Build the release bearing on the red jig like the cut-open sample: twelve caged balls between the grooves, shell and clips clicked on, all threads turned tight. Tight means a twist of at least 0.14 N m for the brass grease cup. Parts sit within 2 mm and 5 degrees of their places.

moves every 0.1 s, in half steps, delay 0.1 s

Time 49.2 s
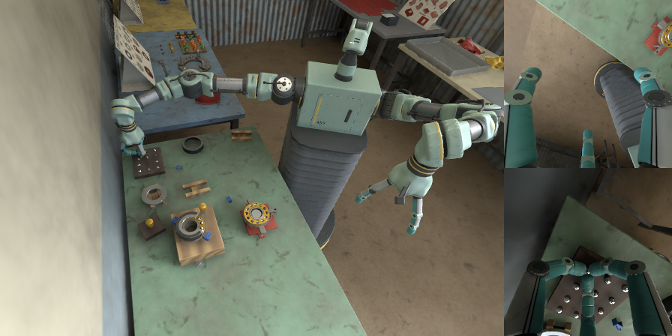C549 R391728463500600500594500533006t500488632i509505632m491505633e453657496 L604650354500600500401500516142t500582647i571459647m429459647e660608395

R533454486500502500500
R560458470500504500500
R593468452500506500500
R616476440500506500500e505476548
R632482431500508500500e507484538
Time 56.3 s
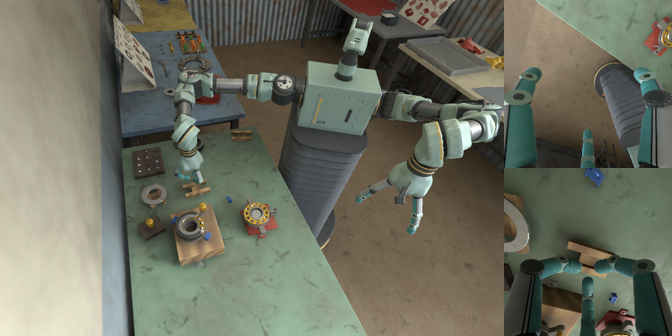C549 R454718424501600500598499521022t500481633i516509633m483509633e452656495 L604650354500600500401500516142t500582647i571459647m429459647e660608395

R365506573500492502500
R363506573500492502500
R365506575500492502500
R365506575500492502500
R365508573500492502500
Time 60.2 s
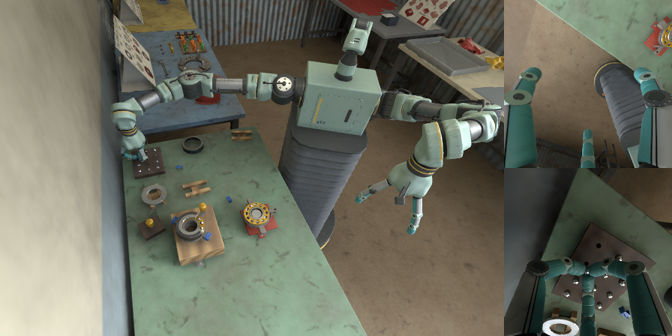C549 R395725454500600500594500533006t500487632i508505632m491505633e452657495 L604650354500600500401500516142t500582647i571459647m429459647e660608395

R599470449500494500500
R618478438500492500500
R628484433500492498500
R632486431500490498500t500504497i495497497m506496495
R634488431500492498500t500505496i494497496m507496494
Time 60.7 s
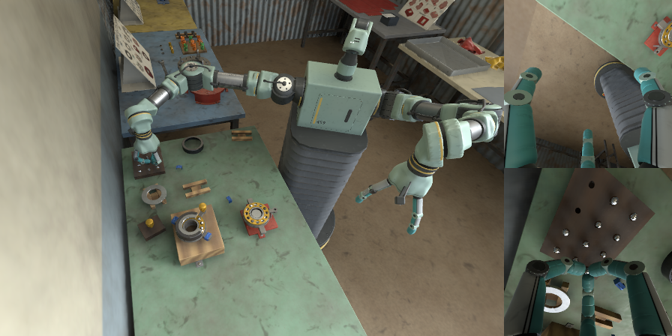C549 R414720443499600500593500537006t500487632i508505632m491505633e453652502 L604650354500600500401500516142t500582647i571459647m429459647e660608395

R634488431500492498500
R634488431500492500500t500503497i496498497m505497496
R634486429498492498500t500503498
R634486429498490500500i496498498
R634486429
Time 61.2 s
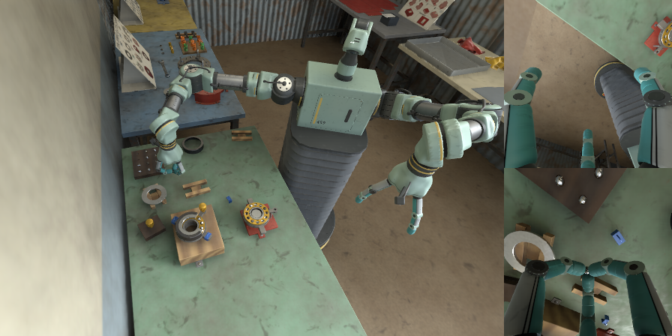C549 R440718430500600500591500542006t500487632i508505632m491505633e453653500 L604650354500600500401500516142t500582647i571459647m429459647e660608395

R632488431500492500500
R632488431500492498500
R632488431500490498500e504538410
R632486429500490498500
R634486429500490500500
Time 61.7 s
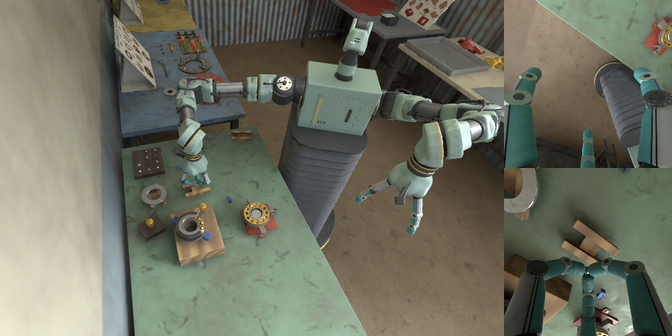C549 R465717416500600500588500548006t500487632i508505632m491505633e453660487 L604650354500600500401500516142t500582647i571459647m429459647e660608395

R634486429500492500500
R634486431500492500500
R632486429500492500500
R632486431500492500500
R628488433500492500500
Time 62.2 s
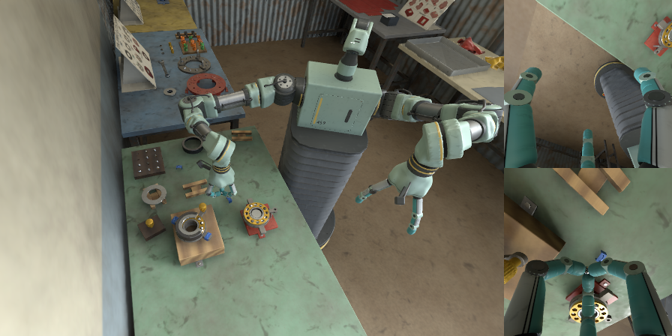C549 R490715402500600500585500553006t500487632i508505632m491505633e457666466 L604650354500600500401500516142t500582647i571459647m429459647e660608395

R622488436500492500500
R605496447
R578510461498494500500
R551524477
R527532488
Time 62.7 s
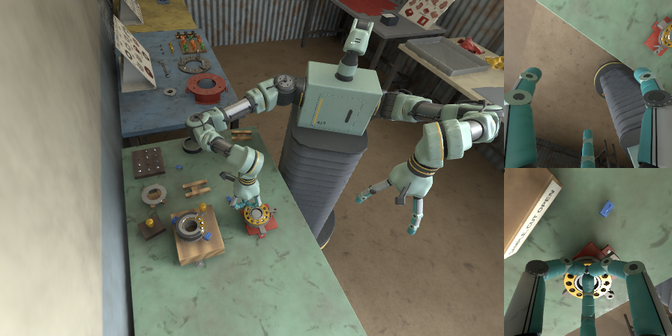C549 R510714391500600500583500556006t500487632i508505632m491505633e466669445 L604650354500600500401500516142t500582647i571459647m429459647e660607395

R514528495
R506516500
hold
hold
hold
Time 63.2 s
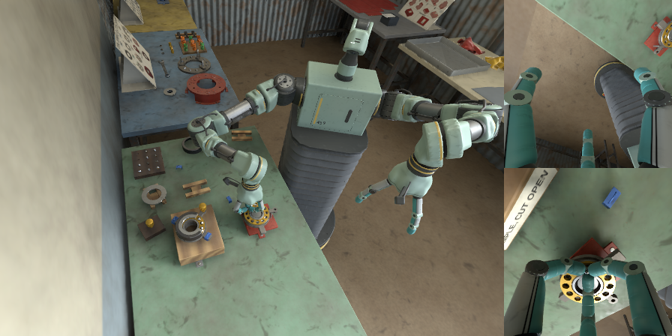C549 R512719390500600500582500557006t500487632i508505632m491505633e468672443 L604650354500600500401500516142t500582647i571459647m429459647e660607395

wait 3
R500498502
hold
hold
R500496502t500502499i498499499m503498498
R500494502t500499500i499500500m501500500
R502492502t500498500i501501500m499501500
R502490502t500497500i503502500m497501500
R500482504t500496500i504502500m496502500
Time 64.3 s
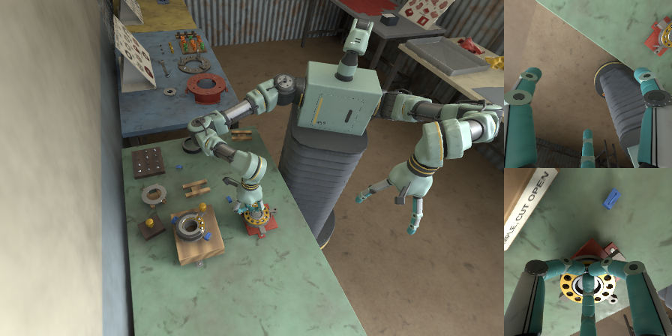C549 R512719390500600500582500557007t500486632i509505633m491506633e468672444 L604650354500600500401500516142t500582647i571459647m429459647e659607395

R492472507t500496500i507504500m493504500
R469470518500502500500
R442474532500504500500m496502500
R411484548500506500500
R390494559500508500500
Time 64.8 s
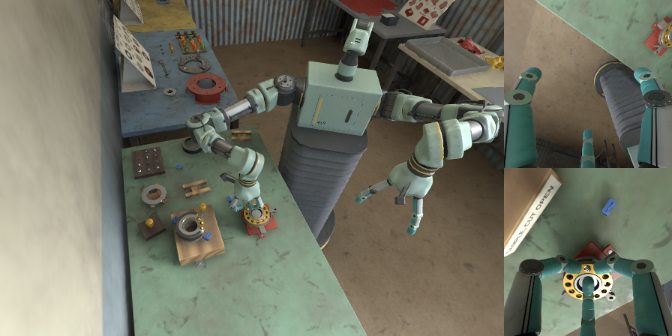C549 R508715392500600500583500556021t500481632i516509632m484509633e465670446 L604650354500600500401500516142t500582647i571459647m429459647e659607395

R376502564502508500500
R370506567500510500500
R370508567500510500500
R370508569500510500500
R370506569500508502500
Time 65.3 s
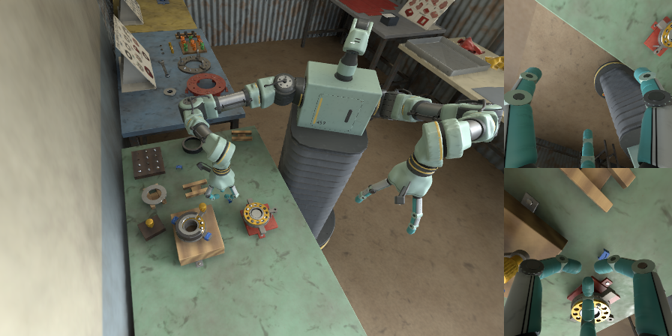C549 R485716403501600500586499552022t500481632i516509633m484510633e456666467 L604650354500600500401500516142t500582647i571459647m429459647e660608395

R368506569500508502500
R368506569500508502500
R368506569500510500500
R368508569500510500500
R368506567500510502500
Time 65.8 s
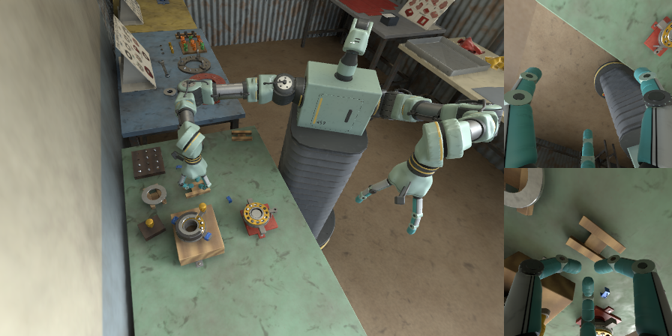C549 R459718416501600500588499547022t500481632i516509633m484510633e453660486 L604650354500600500401500516142t500582647i571459647m429459647e660608395

R370508567500510502500
R370506567500508502500
R370508569500508502500
R368506569500508502500
R368508569500510502500
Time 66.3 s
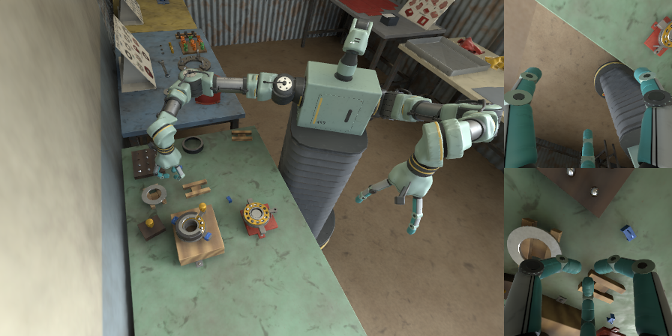C549 R434720428501600500591499541022t500481632i516509633m484510633e453655496 L604650354500600500401500516142t500582647i571459647m429459647e660608395

R370506569500510502500
R372508569500510502500
R376510566500508502500
R396518557500506502500
R419524545500506502500
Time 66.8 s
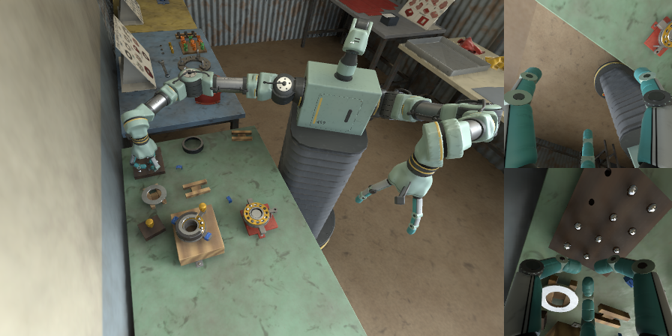C549 R408722440501600500593499536022t500481632i516509633m484510633e452656495 L604650354500600500401500516142t500582647i571459647m429459647e660608395

R450532529
R475532516500502502500
R493524509
hold
hold
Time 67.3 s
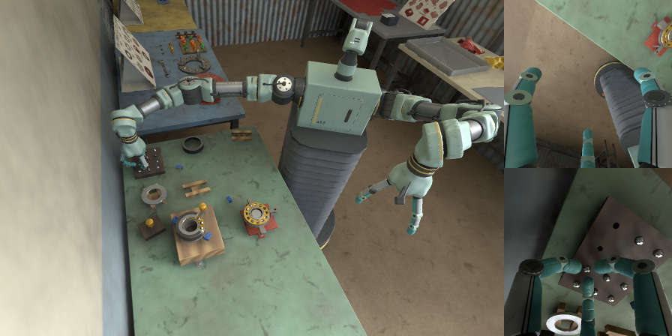C549 R397728446500600500594500533022t500481632i516509633m484510633e453660489 L604650354500600500401500516142t500582647i571459647m429459647e660608395

hold
hold
Rt500504500i496498500m504498500
Rt500505500m504497500
Rt500505500i496497500m504497500
Rt500504501i496497500m505497500
